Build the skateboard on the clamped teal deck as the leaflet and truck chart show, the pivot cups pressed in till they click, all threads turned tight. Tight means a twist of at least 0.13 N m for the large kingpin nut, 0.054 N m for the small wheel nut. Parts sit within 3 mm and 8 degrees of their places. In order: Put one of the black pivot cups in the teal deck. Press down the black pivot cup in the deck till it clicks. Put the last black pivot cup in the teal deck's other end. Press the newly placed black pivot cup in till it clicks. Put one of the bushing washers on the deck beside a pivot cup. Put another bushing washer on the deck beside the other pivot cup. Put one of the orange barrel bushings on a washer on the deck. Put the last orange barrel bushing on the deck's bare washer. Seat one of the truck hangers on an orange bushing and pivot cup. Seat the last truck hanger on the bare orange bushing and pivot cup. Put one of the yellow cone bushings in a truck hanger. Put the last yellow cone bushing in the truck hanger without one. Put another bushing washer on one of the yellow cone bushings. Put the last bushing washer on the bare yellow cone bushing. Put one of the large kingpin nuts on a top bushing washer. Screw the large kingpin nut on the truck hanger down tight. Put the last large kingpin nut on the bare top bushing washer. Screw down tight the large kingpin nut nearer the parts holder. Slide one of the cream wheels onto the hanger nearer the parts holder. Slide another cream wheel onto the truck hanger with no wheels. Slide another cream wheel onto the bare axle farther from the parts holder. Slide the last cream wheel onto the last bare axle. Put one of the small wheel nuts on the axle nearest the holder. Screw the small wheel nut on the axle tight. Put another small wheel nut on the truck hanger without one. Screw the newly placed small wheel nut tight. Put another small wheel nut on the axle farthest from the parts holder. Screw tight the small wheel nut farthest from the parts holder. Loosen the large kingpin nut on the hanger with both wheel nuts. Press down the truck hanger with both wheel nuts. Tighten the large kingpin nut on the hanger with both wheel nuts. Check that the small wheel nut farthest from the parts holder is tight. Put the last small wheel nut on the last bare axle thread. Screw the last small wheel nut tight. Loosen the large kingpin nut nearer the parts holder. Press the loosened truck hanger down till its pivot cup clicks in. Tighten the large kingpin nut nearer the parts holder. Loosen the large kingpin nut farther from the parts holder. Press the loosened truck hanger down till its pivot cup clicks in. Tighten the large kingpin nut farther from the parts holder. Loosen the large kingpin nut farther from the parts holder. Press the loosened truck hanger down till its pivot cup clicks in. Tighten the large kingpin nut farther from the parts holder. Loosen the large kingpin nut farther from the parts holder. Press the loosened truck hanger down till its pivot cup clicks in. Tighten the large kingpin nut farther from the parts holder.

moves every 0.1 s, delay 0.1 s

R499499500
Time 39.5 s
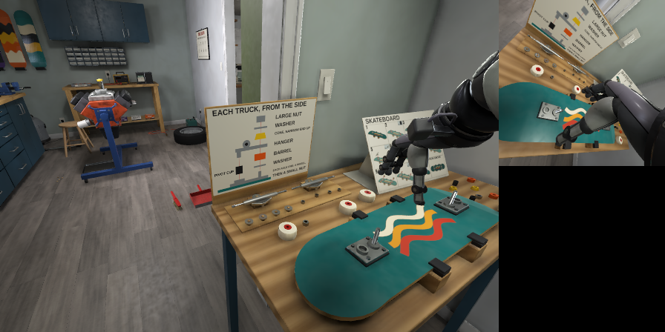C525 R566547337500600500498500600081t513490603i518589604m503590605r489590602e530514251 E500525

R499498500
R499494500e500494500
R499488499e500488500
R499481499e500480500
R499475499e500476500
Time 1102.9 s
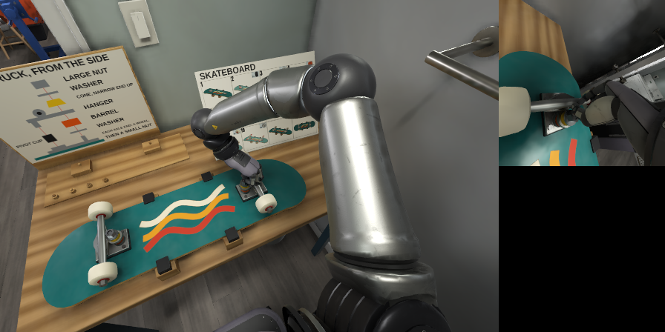C551 R500627340501600500591499458000t520539599i512560604m506537561r492534556e528543317 E475552

Rt483455503m500500501
Rt482456502
R486500500500493501500t490470505
R486500500500474501500t494488504i501490498m500500499r500500499
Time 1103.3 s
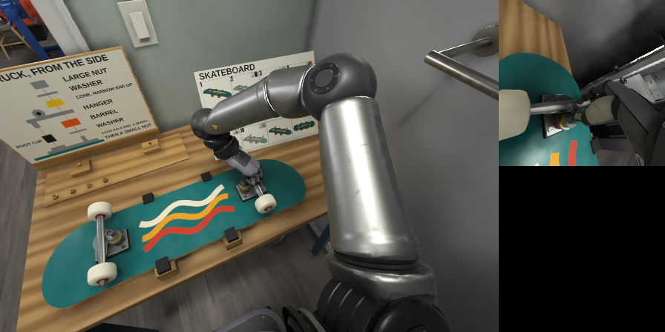C551 R500627340501600500591499458000t518537600i513560605m506537562r492534556e528542317 E475552

R486500500500454501500t496501500i503477493m500500497r500500497
R488500500500440501500t497510495i505467486
R491499499500434501500t492474508i499506502m500500502r500500501
R494498500500433501500t490467509m500500502
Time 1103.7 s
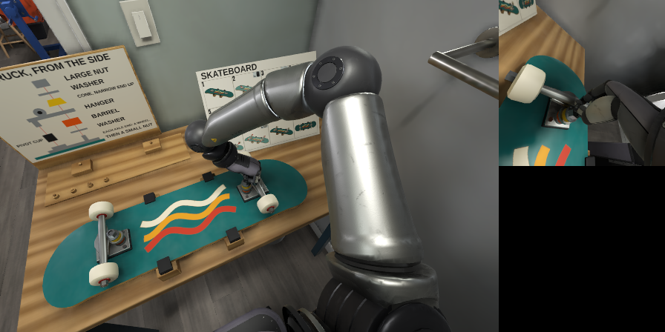C551 R500627340500600500600500505000t520546595i514548603m506537559r492534553e529539316 E475552

R496499499499432500500t490465509i499511502
R498503498499433500500t492464507m500500501
R499506498499439499500t494469504i500502500
R499505498499458499500t497483502
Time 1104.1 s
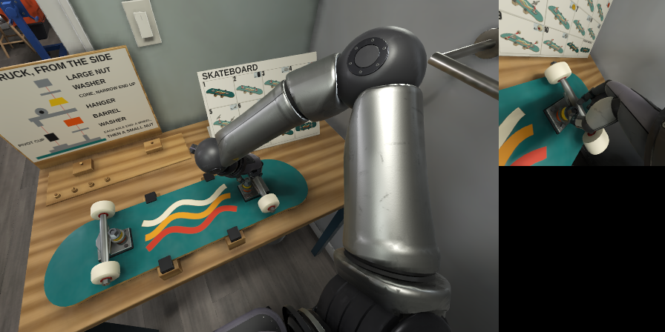C551 R499627341499600500569501573019t511516605i513559605m506537562r492534556e537533313 E475552

R498500498500478500500t502505500i500499500
Rt504513500i500499500
R499499499t503512499
Rt502507499
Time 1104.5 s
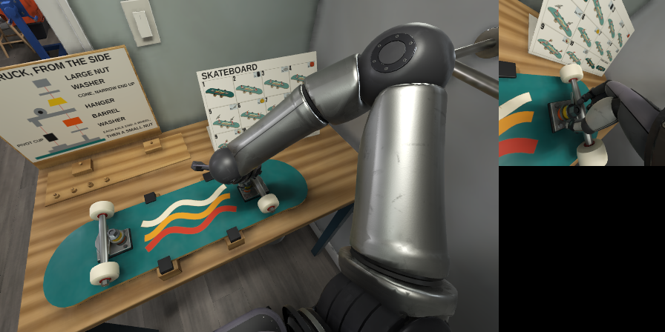C551 R499627340500600499546501589020t512515605i513559605m506537562r492534556e543532311 E475552

Ri500498500
Rt501504500i500495500
R500500499500501499500t500504500
R500500499500502499500t500504500i500495500
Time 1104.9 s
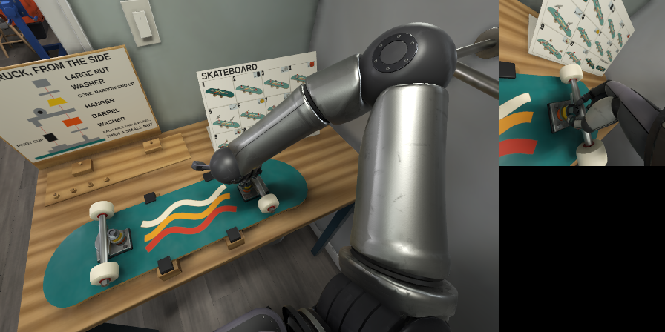C551 R499627340500600499546501589013t513521604i513556605m506537562r492534556e543532311 E475552

R500500499500502500500t500504500i500495500
R499500499500502500500t500504500i500495500
R499500499500503500500t500499500i501495500
R499500499500510500500t500502499i500497499
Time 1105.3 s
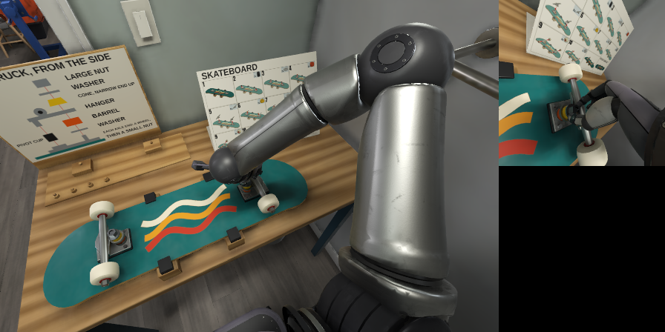C551 R499627340500600499548501588008t513524605i513551606m506537562r492534556e543532311 E475552

R500500499500520500500t501514496i502486495m500500498r500500498
R499500498500530500500t503526490i505477488m500500497
R499499498500536500500t504530487i506472485r500500497
R499499498500530500500m500500497
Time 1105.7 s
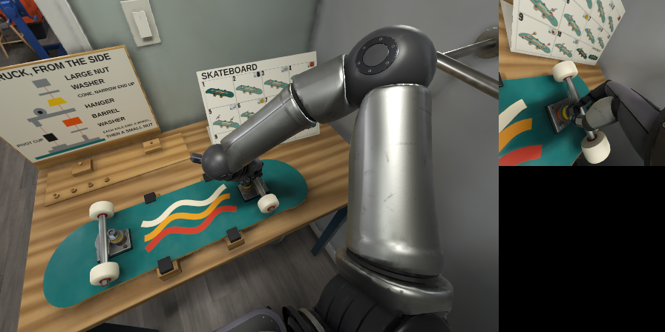C551 R499627340499600499567501574005t510525604i513549605m506537560r492534554e539533312 E475552

Rt508530487m500500497r500500498
Rr500500498
Rt511529487m500500497r500500498
hold
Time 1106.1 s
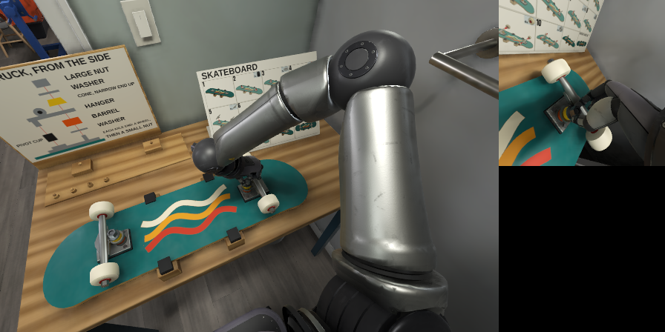C551 R499627340499600499581501558004t507526604i514548605m506537557r492534552e535534313 E475552

Rt512530486m500500497r500500498
R500499497500501499500
R500499497500503499500
R500499497500504500500t513529486m500501498r500501498
R500499498500505500500
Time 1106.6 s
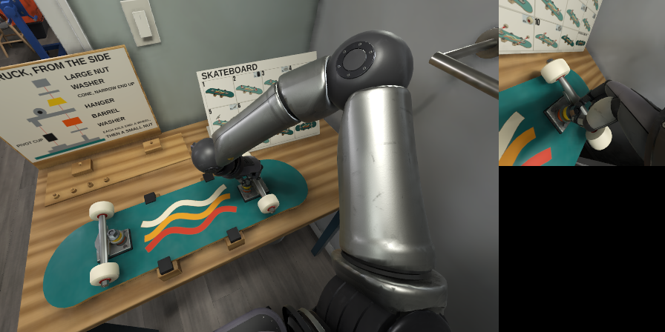C551 R499627340500600500582500557004t507526604i514549605m506537554r492534549e535534313 E475552

R500499498500505500500
R500499498500504500500t514530486r500501499
hold
Rt515530486i505474486
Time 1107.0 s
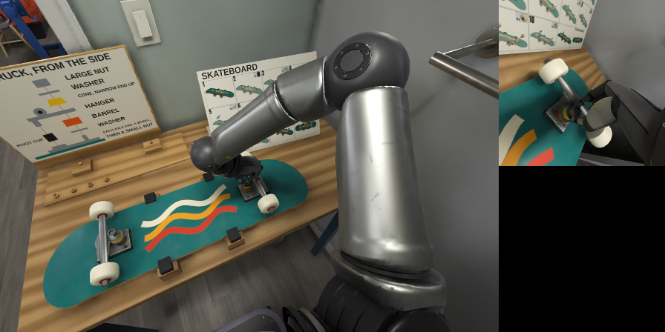C551 R499627340500600500585500553005t507526603i514548605m506538552r492536548e534535313 E475552

hold
hold
R499499498500502500500t516530486
R499499498500504500500
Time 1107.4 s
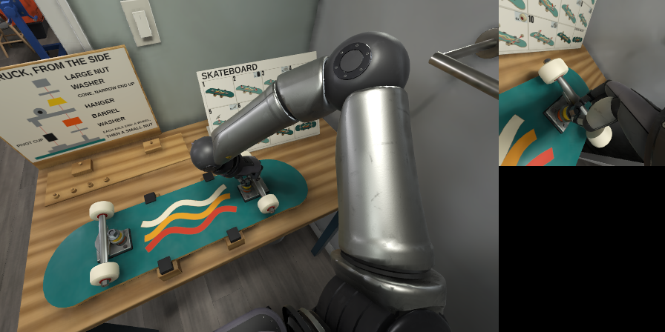C551 R499627340500600500585500552005t508526604i514549605m506538552r492536547e534535313 E475552

R499499498500506500500
R499499498500506500500
Rt517531485
hold
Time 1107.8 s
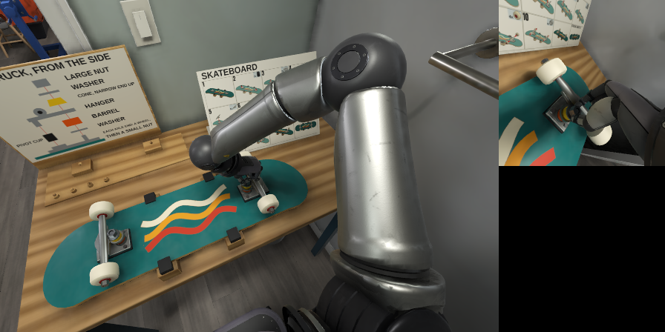C551 R499628340500600500588500548005t507526604i514549605m506538552r492536547e534535313 E475552

hold
R499499498500503500500t518531485
R499499498500505500500
R499499498500506500500
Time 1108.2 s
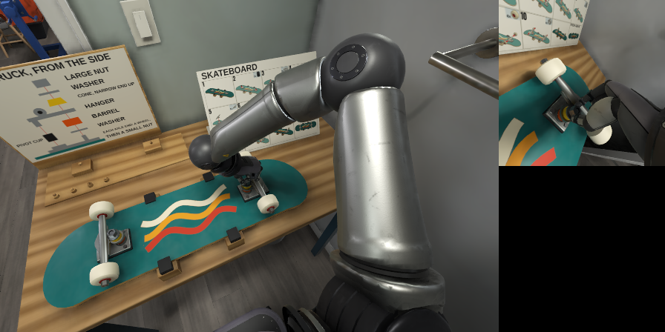C551 R499628340500600500589500546005t507526604i514549605m506538552r492536547e533535313 E475552

R499499498500507500500
hold
hold
hold
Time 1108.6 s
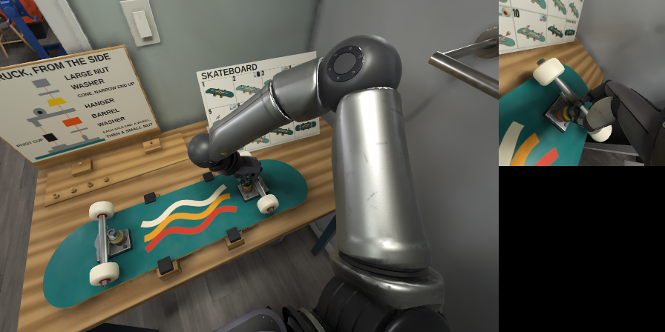C551 R499627340500600500591500541005t507526603i514549605m506538552r492536547e533536314 E475552

R499499498500503500500
R499499498500505500500
R499499498500506500500
R499499498500507500500
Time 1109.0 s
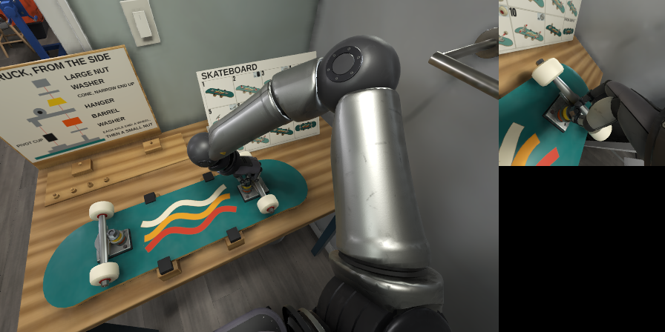C551 R499628340500600500592500538005t506526603i514549605m506538552r492536547e533536314 E475552

hold
hold
hold
R499499498500496500500t514524491i503480491
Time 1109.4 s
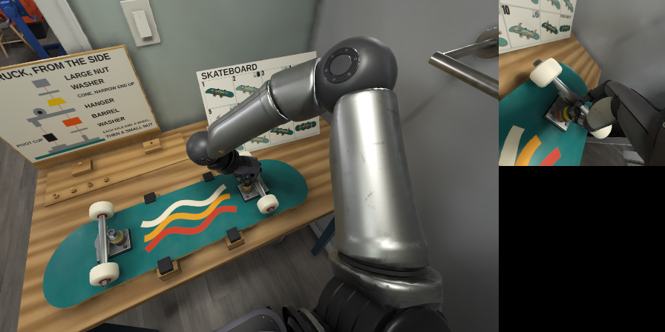C551 R499628340500600500594500534004t506526603i514548605m506538552r492536547e532536314 E475552

R499499498500491500500t506508498i500493497
R499499498500487500500t500499500i500501500
R499499498500486500500t501498500i501502500
R500498497500487500500t501497500i501503500
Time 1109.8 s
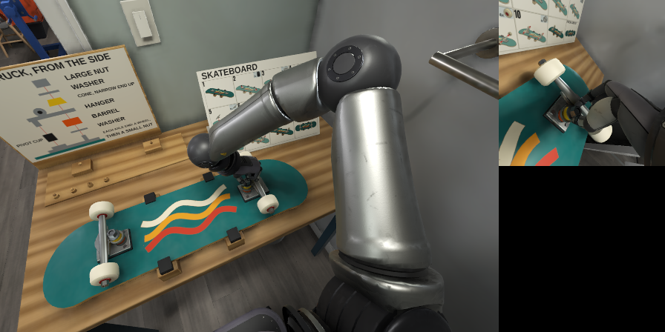C551 R499628340500600500590500544007t505525603i514550605m506538552r492536547e533536314 E475552

R500497498500488500500t501496500i500503500
R500497498500491500500t504493501i499508500m500499504r500499504
R499498499t505495501i498508500m500499505
Rt505497501i498506500r500499504
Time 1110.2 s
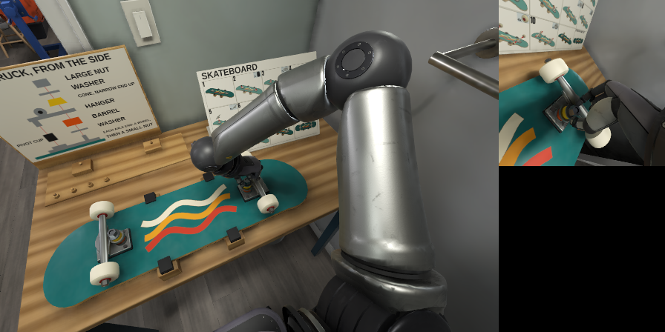C551 R499627340500600500584500555014t507520604i514556605m506537554r492535549e535534313 E475552

Ri499502500m499500505r500499504
Rt502500500m499500505r500499504
hold
R500493499m500500502r500500502
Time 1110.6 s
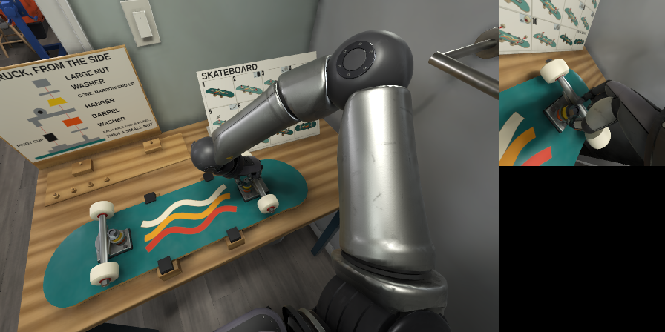C551 R499627340500600500583500556017t512518604i513560605m505536560r492534554e535534313 E475552

R500480499m500500501
R500473502500501500500m500500501
R499475506500502500500
R499483515500505500500
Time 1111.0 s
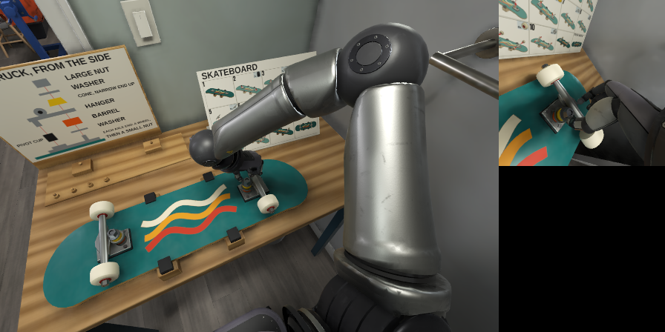C551 R499621341500600500583501555017t512519604i513560605m505536562r492534555e537532311 E475552

R499491528500508500500
R500496534500510500500
R500500534500509500500
R500507525500507500500
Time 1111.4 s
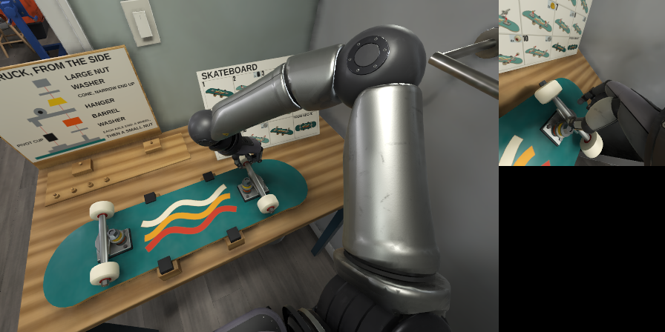C551 R499618349500600499588501547017t512519604i513560605m505536562r492534555e537532312 E475552

R500519514
R499522506
R499516501
hold
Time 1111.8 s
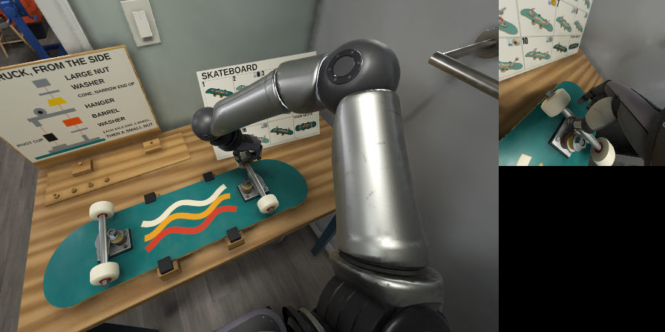C551 R499624355500600499590501543017t512519604i513560605m505536562r492534555e534537315 E475552

hold
hold
hold
R500508499
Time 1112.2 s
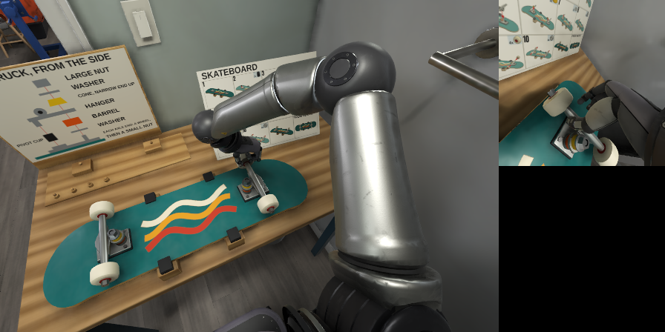C551 R499625355499600499590501543017t512519604i513560605m505536562r492534555e533538315 E475552

R501516498
R499519497
R497515496
R496508496
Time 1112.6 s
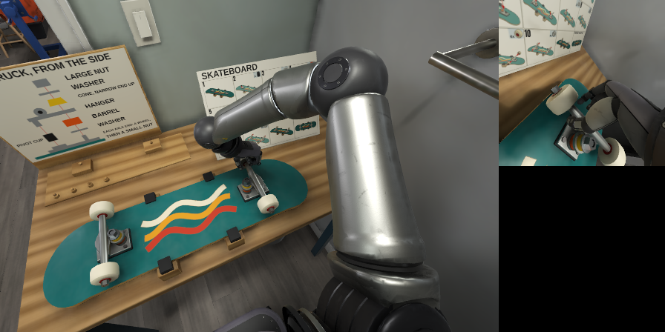C551 R499629354499600499590501543017t512519604i513560605m505536562r492534555e532540316 E475552

R496503497
R497500498
hold
hold
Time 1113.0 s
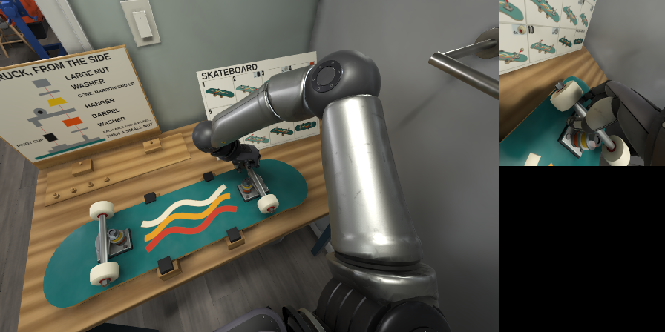C551 R498631354499600499590501543017t512519604i513560605m505536562r492534555e531541317 E475552

hold
R498499498
hold
hold
hold
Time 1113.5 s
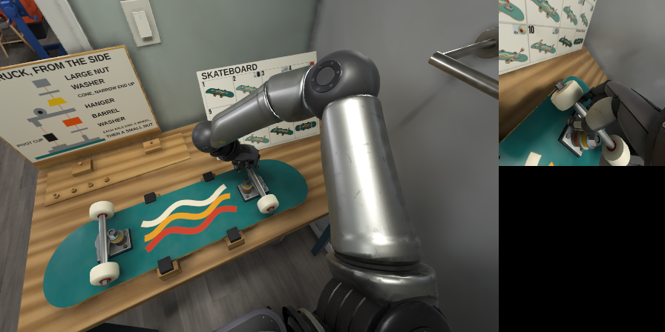C551 R498631354499600499590501543017t512519604i513560605m505536562r492534555e530541317 E475552

R498499498
hold
Ri500498500
hold
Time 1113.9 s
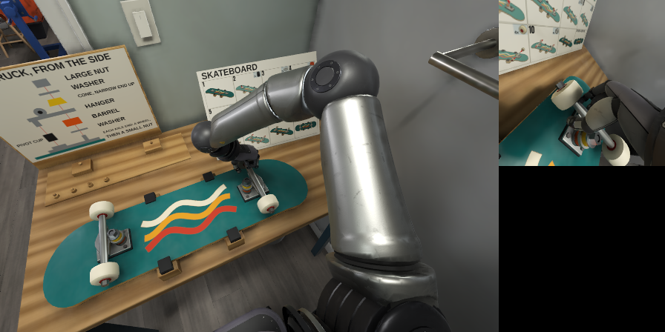C551 R498631353499600499590501543018t512519604i513561605m505536562r492534555e530541317 E475552

hold
R498500498
Ri500497499
R497499498i499496499
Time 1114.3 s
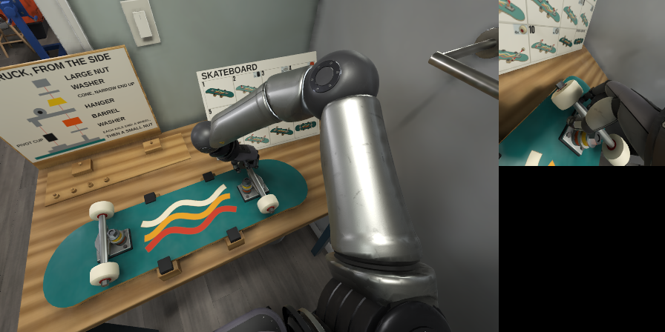C551 R498631353499600499590501543018t512519604i513561606m505536562r492534555e530541317 E475552

R498499498
hold
hold
R498499498i501495499
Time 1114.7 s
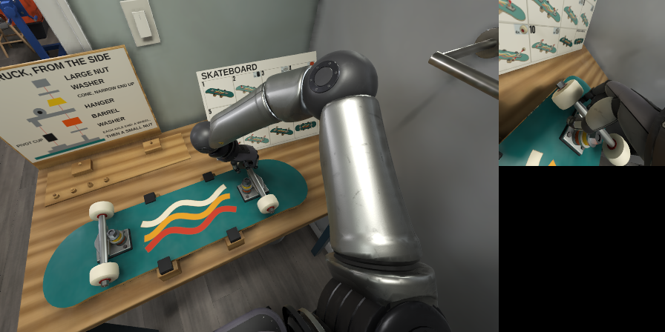C551 R497631353499600499590501543018t512519604i512561605m505536562r492534555e530541316 E475552

R497499498
Ri501494499
hold
Ri500493499
hold
Rt501500500i501492499
hold
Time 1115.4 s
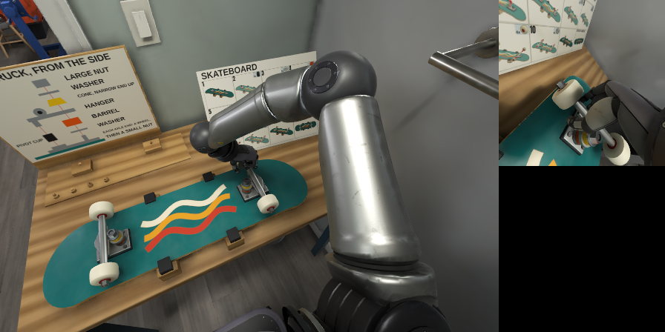C551 R497631353499600499590501543018t512519604i512562605m505536562r492534555e529541316 E475552

R497499497
R496499497i501491499
hold
R496499497
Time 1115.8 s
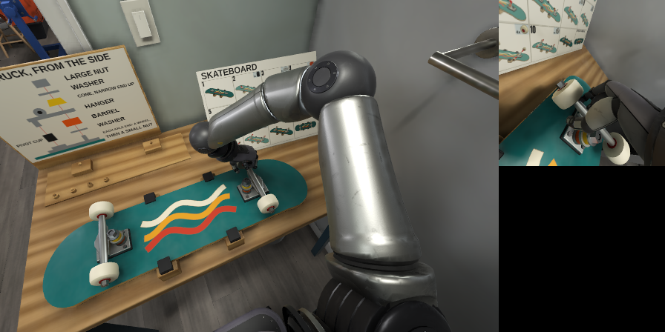C551 R497631353500600499590501543018t513519604i513562606m505536562r492534555e529541316 E475552

Ri501489499
hold
Ri501488498
Ri501487498
hold
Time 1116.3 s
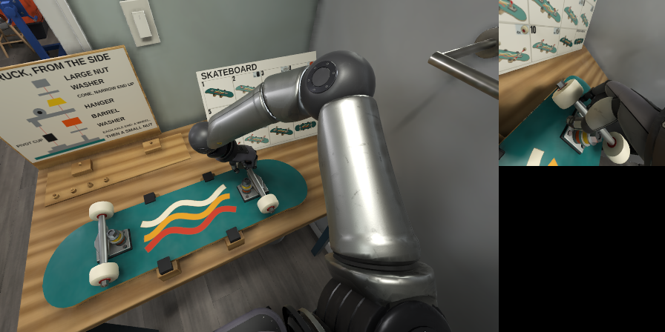C551 R497631353500600499590501543018t513519604i513562606m505536562r492534555e529541316 E475552

R496499497i501487497
Ri501486497
hold
hold
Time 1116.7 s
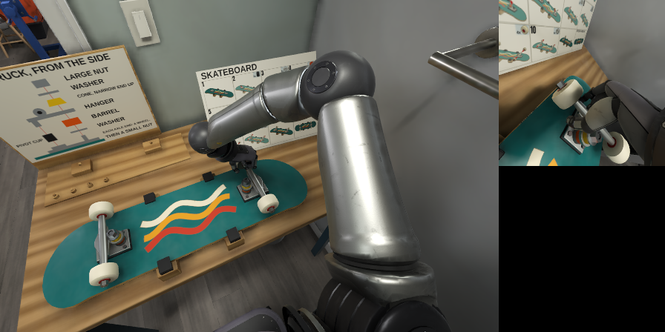C551 R496631353500600499590500543018t513519604i512562606m505536562r492534555e529541316 E475552

R502498499i501486496
R508496502i502485496
R509488502
R507478502
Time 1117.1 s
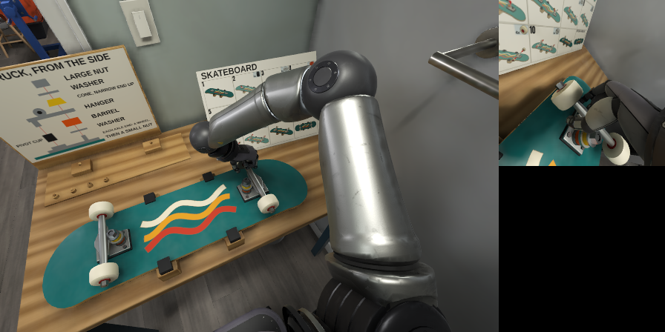C551 R498631353500600499590501543016t513519604i512558605m505536562r492534555e530541316 E475552

R504463500
R502456500i499502500
R501464500i499510502
R500479499i499511503
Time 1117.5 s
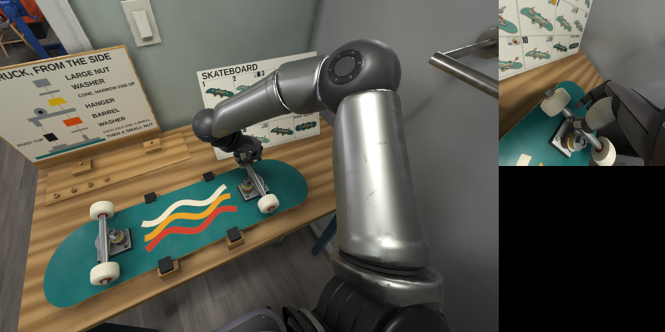C551 R500621354499600499590501543011t513519604i514548602m505536562r492534555e535536314 E475552

hold
Ri499504501
hold
hold
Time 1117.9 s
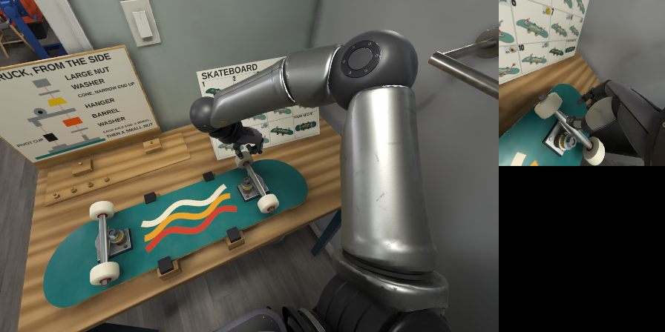C551 R500616354499600499590501543017t513519604i513559605m505537562r492534555e536534313 E475552

B504498500
B515492500
B529485500
B541479501
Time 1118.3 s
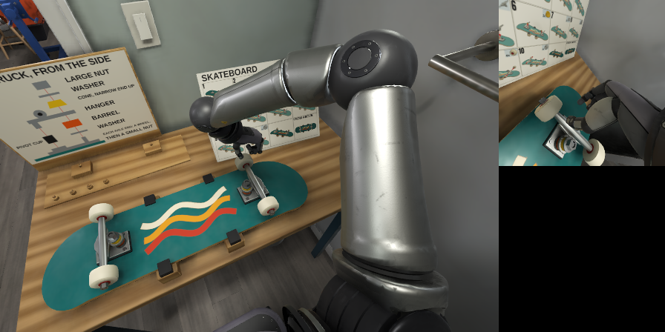C551 R500616355499600500590501543017t513519604i513559605m505537562r492534555e536534313 E475552

B545477501
B542479500
B532484500
B517491500
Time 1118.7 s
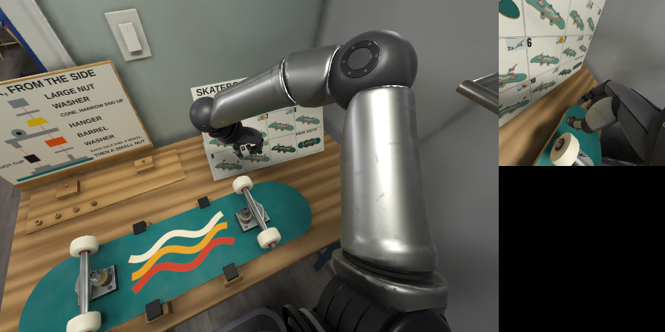C552 R500617354499600499590501543017t513519604i513559605m505537562r492534555e536534309 E475552

hold
hold
hold
hold
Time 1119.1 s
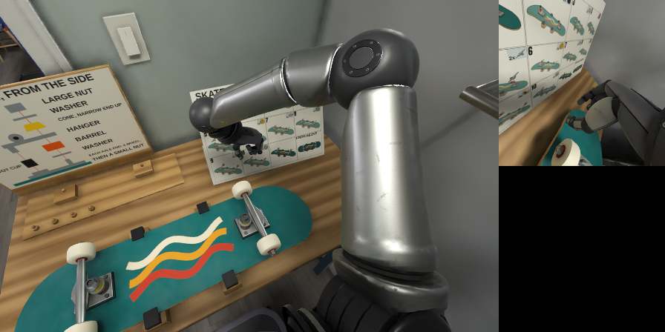C551 R500616354499600500590501543017t513519604i513559605m505537562r492534555e536534313 E475552

hold
hold
hold
R507501489490507503500
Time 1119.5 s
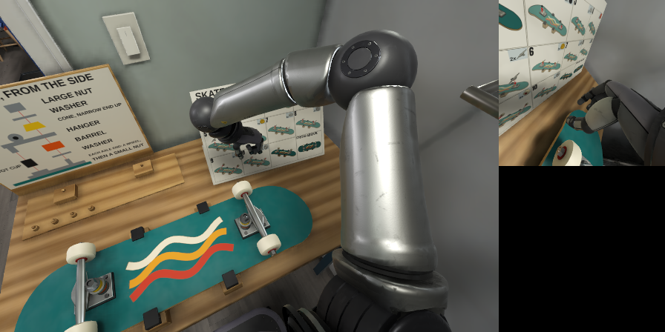C551 R500616354499600499590501543017t513519604i513559605m505537562r492534555e536534313 E475552

R514503481480513507500
R520506475472518510500
R523506473470519511500
R523507471469520511500
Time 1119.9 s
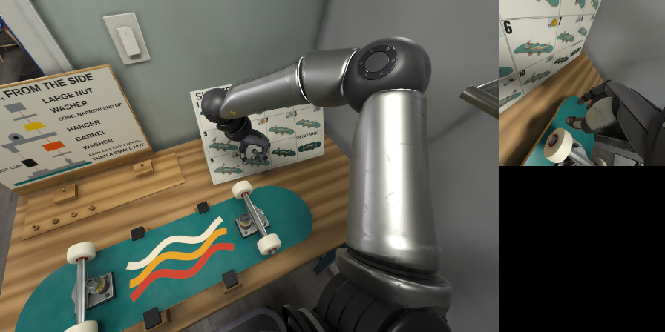C551 R504618348491597479595515528017t513519604i513559605m505537562r492534555e541536314 E475552

R523507470469520511500
R523509470469520511500
R523512470469520511500
R523517470468520512500
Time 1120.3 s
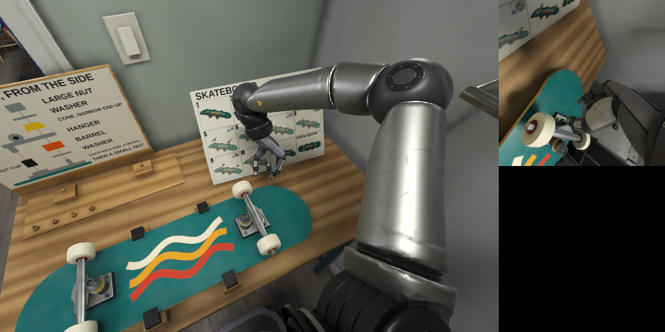C551 R512620338471582451595532497017t513519604i513559605m505537562r492534555e553543315 E475552

R523522469468520512500
R523526469469520511500
R523528469469520511500
R523529468469520511500
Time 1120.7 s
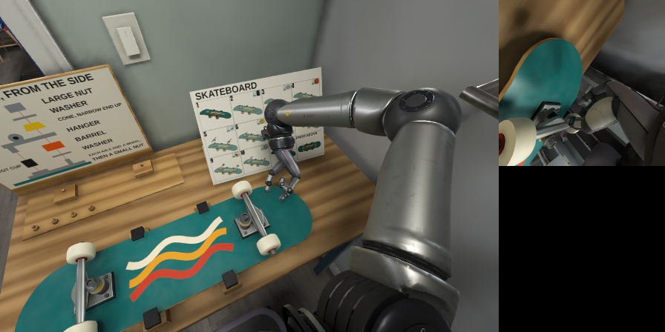C551 R519627327448555435585537463017t513519604i513559605m505537562r492534555e563553315 E475552

R522528470471519511500
R516520478479513507500
R508510488489507504500
hold
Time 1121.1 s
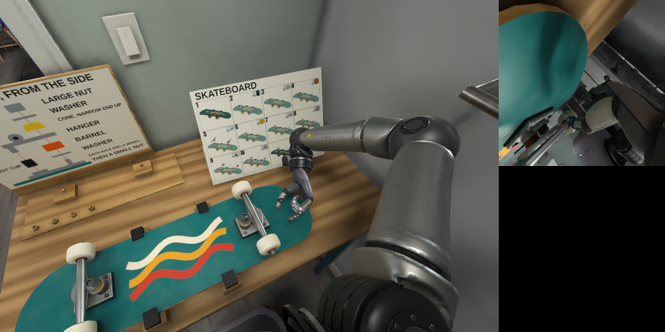C551 R525634319431528434572530437017t513519604i513559605m505537562r492534555e570565314 E475552

hold
hold
R500500499
hold
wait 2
